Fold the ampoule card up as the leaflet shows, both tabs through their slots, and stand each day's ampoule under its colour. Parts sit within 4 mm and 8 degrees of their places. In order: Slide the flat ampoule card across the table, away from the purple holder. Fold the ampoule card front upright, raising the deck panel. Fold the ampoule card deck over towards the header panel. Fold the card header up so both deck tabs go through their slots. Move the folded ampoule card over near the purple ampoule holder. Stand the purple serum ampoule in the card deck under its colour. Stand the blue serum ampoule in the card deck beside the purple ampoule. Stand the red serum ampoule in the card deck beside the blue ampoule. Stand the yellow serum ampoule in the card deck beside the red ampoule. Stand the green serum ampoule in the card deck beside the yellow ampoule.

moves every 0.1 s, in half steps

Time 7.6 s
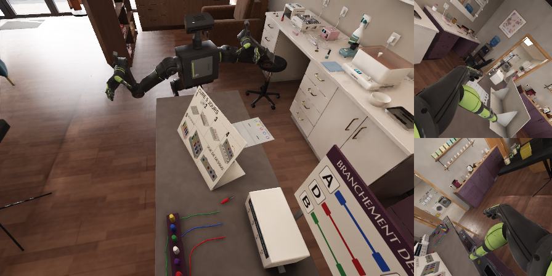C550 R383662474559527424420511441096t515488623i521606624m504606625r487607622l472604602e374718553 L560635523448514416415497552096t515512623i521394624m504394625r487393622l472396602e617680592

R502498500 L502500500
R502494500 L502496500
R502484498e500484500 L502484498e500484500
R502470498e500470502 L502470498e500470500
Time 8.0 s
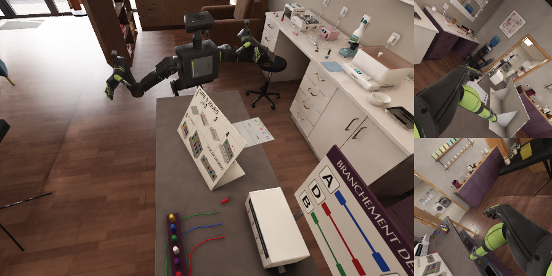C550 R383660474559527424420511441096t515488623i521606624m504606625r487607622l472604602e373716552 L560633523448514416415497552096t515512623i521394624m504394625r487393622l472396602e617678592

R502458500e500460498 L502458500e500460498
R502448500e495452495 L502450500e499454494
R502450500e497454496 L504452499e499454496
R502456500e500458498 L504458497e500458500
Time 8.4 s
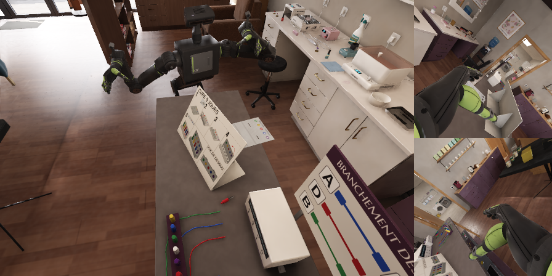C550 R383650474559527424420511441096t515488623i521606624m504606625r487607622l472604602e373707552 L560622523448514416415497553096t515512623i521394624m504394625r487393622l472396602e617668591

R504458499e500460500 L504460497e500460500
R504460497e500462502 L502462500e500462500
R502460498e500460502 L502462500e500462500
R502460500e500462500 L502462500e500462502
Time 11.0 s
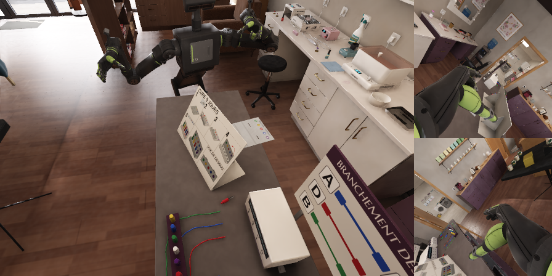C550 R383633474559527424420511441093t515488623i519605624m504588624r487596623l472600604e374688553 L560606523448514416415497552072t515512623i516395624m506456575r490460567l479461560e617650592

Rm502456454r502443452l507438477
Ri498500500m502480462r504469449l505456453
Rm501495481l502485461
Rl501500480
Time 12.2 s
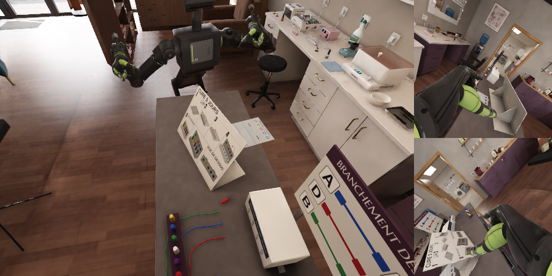C550 R406637475582523447444508418057t515497625i515594627m506543574r490540566l478539560e378694552 L563617519441532426425513565059t515504625i516405627m506456574r490460566l478461559e618658604

R585514498494462499500t500502499i500504498m500501500r500500501l501500500 L512538484506516475500t499498499i499498498m500500501r500500501l501500500
R585514498494462499500i500504497m500500501r500500501 L512538484507514477500i499500498m500500501r500500501l500500501
R588516495494462499500t500494498l500500501 L510538486506514475500t500506498i500494498
R588516495494464499500t500501499i500498497 L510538486504516475500t500499499i500501499
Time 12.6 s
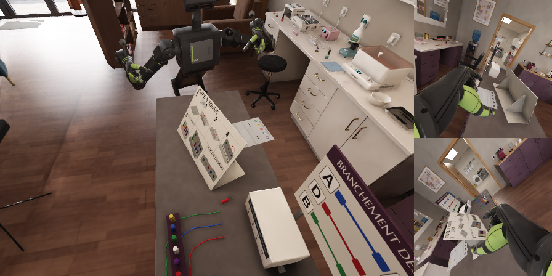C550 R426640476594520472470504405052t515500625i516591626m506543574r490540566l479539559e381697549 L565626516441547435436523574054t515501625i515407626m506456574r490460566l478461560e618660609

R590516497496462501500t500504499e502500486 L510538486505516477500t500496500i500503499
R592516497496462501500t500510501i500492501m500500499r500500499 L510538486507514477500t500496498i500504498
R598520496496464499500t500501500i500499499m500501500r501500500 L510538484506516475500t500495495i500505494
R603524497496466499500t500502495i500497492m500500501r500500501 L510538484506516475500t500495493i500505493
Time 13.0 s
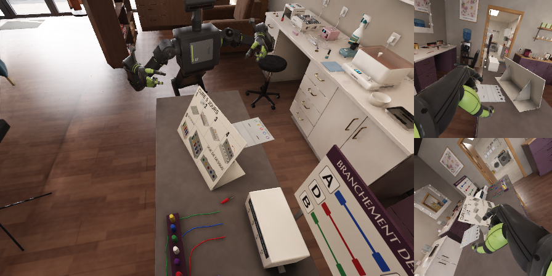C550 R447645477598519500499501400043t516507625i516586625m506544574r490540566l478539559e382697544 L567635514444561445451529582045t515495622i515413623m506456574r490460566l478461560e617661611

R603524497498470500500t499502492m500500501 L508536487504516475500t500496494i500504493
R589520499500476500500t499503493i499498493 L506530489505514479500t500496496i500501499
R544510500500488500500t500503496i500499500r500500499 L505516493503506490500t500491498i500507499m500500498r500500498l501500498
R510502499t500507499i500493499m500500498r500500498l501500499 Lt498499498i500500498m500500501r500500501l501500500
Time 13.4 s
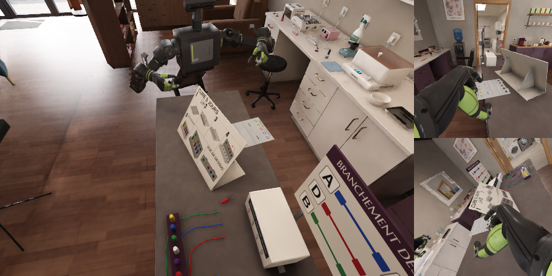C550 R465649478597518517518500402039t515510617i515584617m506544575r490540566l478539559e383695538 L569642511448571452463532587036t515488616i515418618m506456574r490460565l479461559e617662609

Rt499500498i500500499m500500499r500500499l501500500 Lt500502498m500500501r500500501
Rt500498498 Lr500500501l500500501
Rt500497498i500503499m500500501r500500501l500500501
L500498502
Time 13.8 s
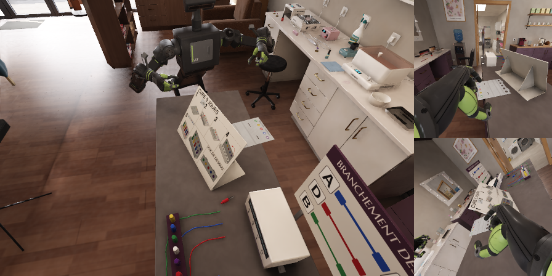C550 R464649478597518517517500401038t515510614i515583616m506543574r490540566l479539559e383695538 L569642511448571452463533587038t515490614i515416615m506456574r490460566l479461560e617662609

hold
L500496502
hold
L500498500
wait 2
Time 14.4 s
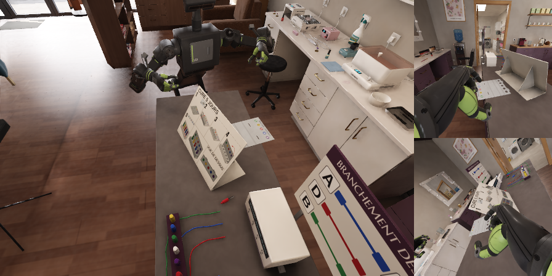C550 R464649478597519517517500401038t515510614i515583615m506544574r490540566l479539560e383695538 L569642511448571452463533587038t515490614i515416615m506456574r490460566l479461560e617662609

R500492502 L500492500
R500478502e498480500 L500478502e500482498
R500462500e498462500 L500462502e500464500
R500450500e498452498 L500450500e499454496
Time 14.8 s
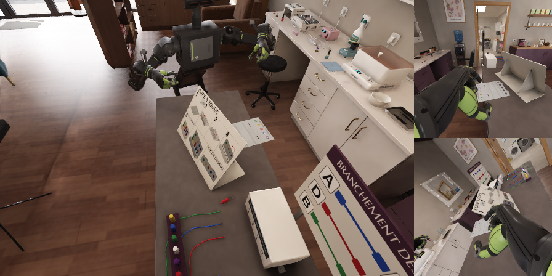C550 R464643478597519517517500401038t515510614i515583615m506544574r490540566l479539560e383691538 L569636512448570451463533587038t515490614i515416615m506456574r490460566l479461560e617658609

R500448500e497452494 L500448500e501454494
R500454502e500458498 L500454500e500458498
R500460502e500462502 L500462502e500460500
R500460502e500462502 L500462502e500460502
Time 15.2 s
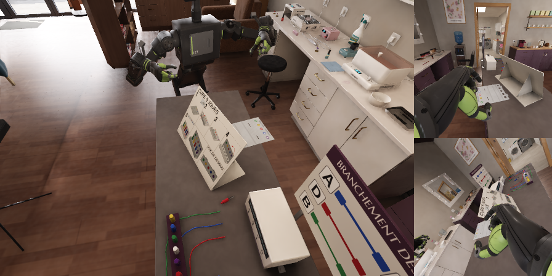C550 R464633478597519517517500401038t515510614i515583615m506544574r490540566l479539560e382681537 L569626511448571452463533587038t515490614i515416615m506456574r490460566l479461560e617648608

R500460502e500462500 L500460502e500460500
R500462500e500464502 L500462502e500462500
R500474500e505470507 L500474502e499466508
Re505486509 L500488500e499480508
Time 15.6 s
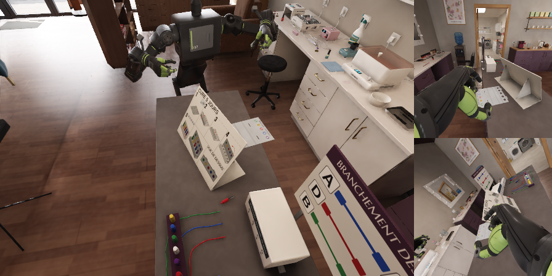C550 R465626478597519517517500401038t515510614i515583615m506544574r490540566l479539560e383673538 L569619511448571452463533587038t515490614i515416615m506456574r490460566l479461560e617640609

hold
hold
hold
R498496502
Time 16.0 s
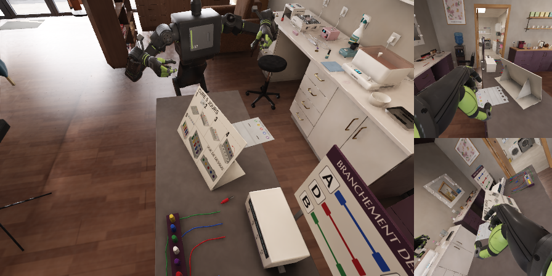C550 R465626478597519517517500401038t515510614i515583615m506544574r490540566l479539560e383673538 L569620511448571452463533587038t515490614i515416615m506456574r490460566l479461560e617639609

R505498503502500502500t500503496i500497496 L500502502500502498500t500497496i500503496
R532510511513494504500t500504500i500496500r500500499 L502518498503506492500t500496500i500504500m500500499
R561520517523490507500t501510499i501491499m500500497r500500497l500500498 L503534493504510485500t501490499i501510499m500500497r500500497l500500498
R580526521529488508500t501503498i500498499m500500499r500500499l501500500 L505544491503512481500t500497498i500502499m500501500r500500499l501500500
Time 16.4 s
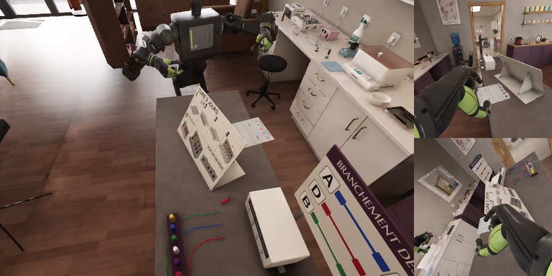C550 R474630481595520524522513403027t515517613i516576614m506544573r490540565l479539559e381669535 L570625510452575456471534589027t516483613i516424614m506456573r490460565l478461559e617640609

R588530523531486508500t501509497i501492496m500500499r500500499l500500499 L507548491505512479500t500491497i501509496m500500499r500500499l500500499
R586532524532486510500t501516496i502485494m500500497r500501498l500500498e503456439 L507548491505512479500t501484496i502515494m500500497r500500497l500500498
R586532524534488509500t500498500i500502500m500500501r500500501l500500501e520470432 L505548491505512479500t500503496i500497495m500500501r500500501l500500501
R591534525534488509500t500491497i499509498r500500502e546492427 L505548491505512479500i499491498
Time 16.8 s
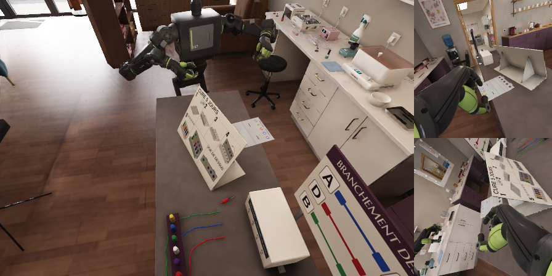C550 R493637488590519539530538412019t516523610i516571611m506543572r490540565l479539559e382660522 L572637508461584463484533593019t516477608i517429608m506457573r490460564l478461559e616643608

R592536523534486511500m500500503e570514425 L505548491505514481500m500500503
R595540516530488512500i500504497e589528430 L505548491505514481500t500504500r500500501
R595546510524490513500t500499499 L505548491503512479500
R591550501516492516500 L503548493503512479500
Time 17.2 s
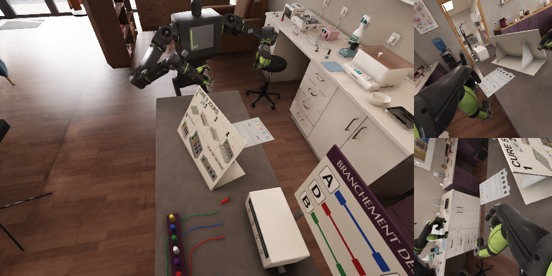C550 R514647491584518551533558426030t516516607i516578607m506543574r490540566l479539560e400665508 L573648506471591470499531595029t515484607i516423608m506457574r490460566l479461560e616645606

R587552487509496519500 L503546493505512479500
R579556474499502520500 L503546492505512479500
R571558463491504520500 L503546492503512479500
R564558452483508521500 L501548492505514481500
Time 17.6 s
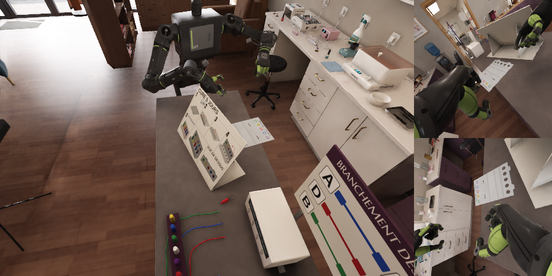C550 R531661485581531550523560424029t516516607i516578607m506544574r490540566l479539560e419668500 L575660504483596476513526596029t515484607i516423608m506457574r490460566l479461560e615648604

R555556446475510522500 L501548492505514479500
R544554441471510520500 L501548492503512479500
R538552440469512521500 L503550492503512479500
R532550441466512519500 L503550492505512479500
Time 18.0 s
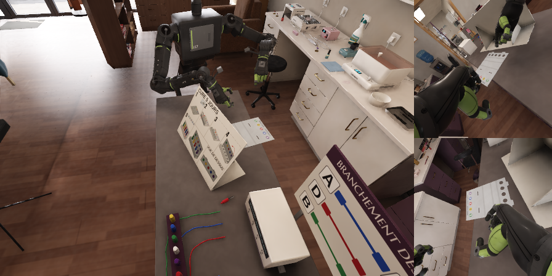C550 R542674472578553534509544411029t516516607i516578607m506544574r490540566l479539560e432667497 L576671501496598481526520595029t515484607i516423608m506457574r490460566l479461560e614651601

R530548441468512519500 L503552492505512479500
R529546439468512517500 L501556492505514479500
R530548441466512517500 L501560492505512481500
R528546443466512517500 L503560492504510485500
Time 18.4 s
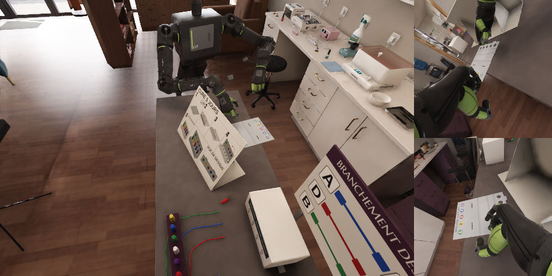C550 R550686458572569513497521402029t516516607i516578607m506544574r490540566l479539560e442667497 L578685499509599485537511592029t515484607i516423608m506457574r490460566l479461560e612655597

R528544445468510517500 L501558494502508488500
R523540452474508516500e547496503 L500552498
R517532463479508511500e539494502 L500544500500502498500
R509518476487506506500 L500534500
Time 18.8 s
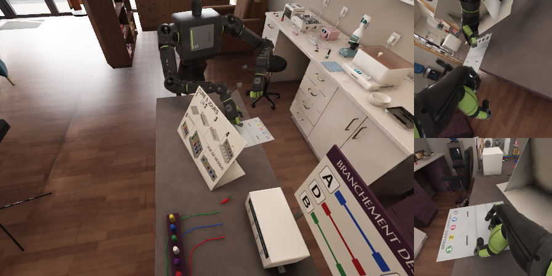C550 R556694448565576496490503401029t516516607i516578607m506544574r490540566l479539560e452666498 L579696498512598486540508591029t515484607i516423608m506457574r490460566l479461560e610658597

R503508490492504503500 L498526500
R499504492 L498516500
R501504496496502501500 L498508500
hold
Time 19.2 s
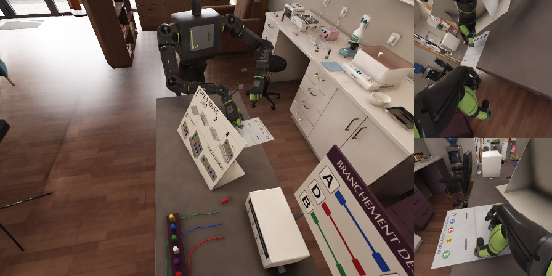C550 R557695446564577492489499401029t516516607i516578607m506544574r490540566l479539560e455666498 L579700498512598485540509591029t515484607i516423608m506457574r490460566l479461560e609660598

R498498500
hold
R496498501 L496498501
hold
hold
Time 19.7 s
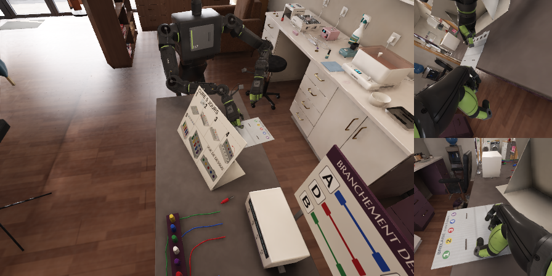C550 R557695446564577492489499401029t516516607i516578607m506544574r490540566l479539560e455666498 L579700498512598485540509591029t515484607i516423608m506457574r490460566l479461560e609660598

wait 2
R496496503 L496496503
hold
R496496501
R496496501
hold
Rt500499501i500501501
R498510502500498500500t499497503i499503503
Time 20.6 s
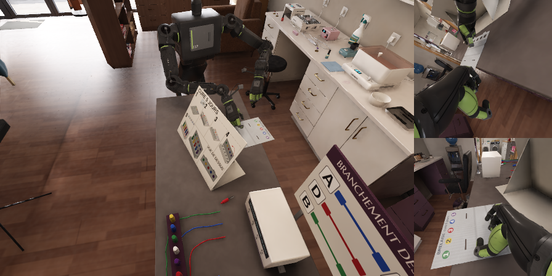C550 R556695446564576492489499401030t516516607i516579608m506544574r490540566l479539560e455666498 L579700498512598485540509591029t515484607i516423608m506457574r490460566l479461560e609660598

R503530504t499498502i499501502
R503536506500498500500t499496505i499504506
R498524502i500502504
R496516503t500495509i500508512 L496496501
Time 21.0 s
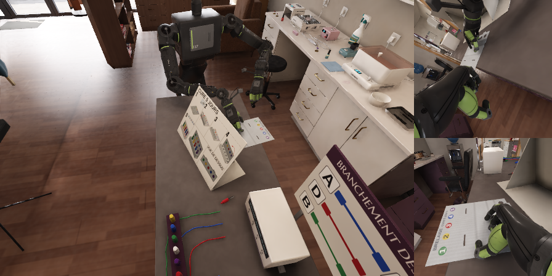C550 R557702446564577493490499401037t515511613i515583615m506544574r490540566l479539560e455669500 L579700498512598485540509591029t515484607i516423608m506457574r490460566l479461560e609660598

R498512502t500493511i500506510
R498506502
Ri500501502
Rt498498501
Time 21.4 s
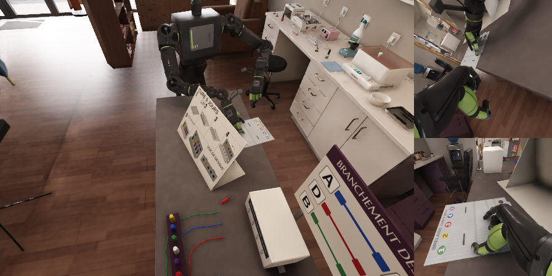C550 R557703446564576493490499401045t517506623i515589624m506544574r490540566l479539560e455669501 L578700498512598485540509591029t515484607i516423608m506457574r490460566l479461560e609660598

R498504500
Rt497497499
Rt496497499
R498506502
R494506517t496497500i500501500
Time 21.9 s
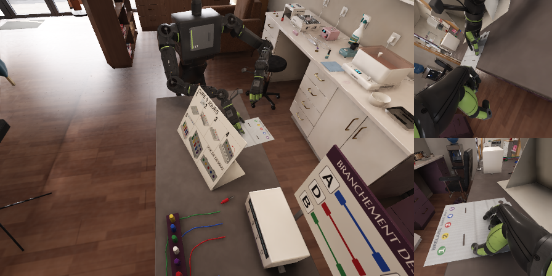C550 R557703446564576492490499401046t517505623i515589624m506544574r490540566l479539560e456669501 L579700498512598485540509591029t515484607i516423608m506457574r490460566l479461560e609660597

R490506540t496498500
R488506554t495498500i499500500e479518509
R486506559500500502500t495499499e479516509
R486506559t494499499
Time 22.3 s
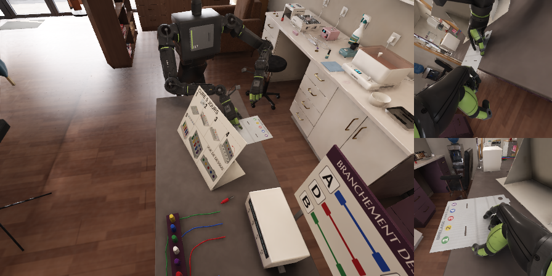C550 R555703457564576492490499401048t515505622i515592624m506544574r490540566l479539560e451673502 L578700498512598485540509591029t515484607i516423608m506457574r490460566l479461560e609660597

R486506559t498500500
R486506559i499497500
R486506559t497498500
R487506561t496498500i499496500e488516512
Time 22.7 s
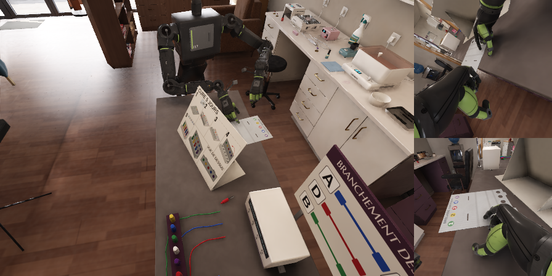C550 R552703469564576492490498401047t515506623i515591624m506544574r490540566l479539560e448677506 L579700498512598485540509591029t515484607i516423608m506457574r490460566l479461560e609660597

R487506561t496499500
R486508559i499496500
R487508561
R487506561i501500500
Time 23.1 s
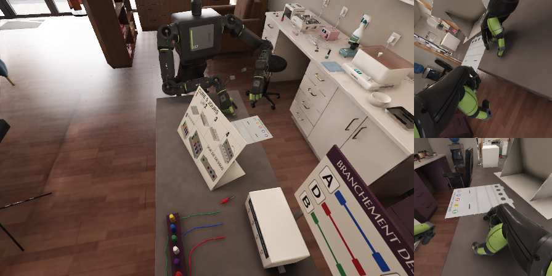C550 R549703482565576493489499401043t516508623i514588624m506544574r490540566l479539560e445681509 L579700498512598485540509591029t515484607i516423608m506457574r490460566l479461560e609660597

R488506558i501501500e494512515
R489506548i501502500
R491506536498498502500t495496499i500501500
R492506527
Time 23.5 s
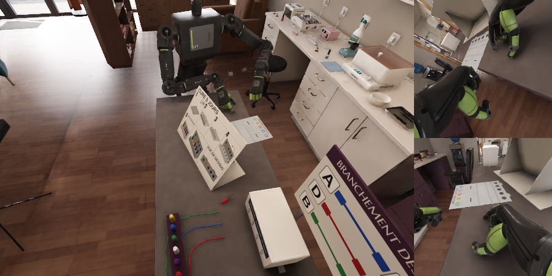C550 R547703490565576493490499401043t517508622i515589624m506544574r490540566l479539560e444683512 L579700498512598485540509591029t515484607i516423608m506457574r490460566l479461560e609660597

R493504521t494495499
R494494515
R497476508
R497462496500494502500t497499500
